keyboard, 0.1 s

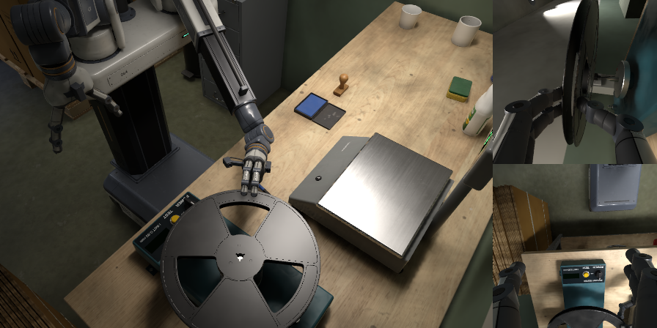R -346 587 577, 0 100 0, 63 0 78, 126, tips 0 -75 146, 12 74 147, -12 74 147. L 7 733 495, -12 -23 -97, -2 97 -23, 10, tips 0 10 143, 12 -17 147, -12 -17 148. Camera 897, 0 78 63, 100 0 0

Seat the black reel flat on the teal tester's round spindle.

L> f5 w1 k1 x10
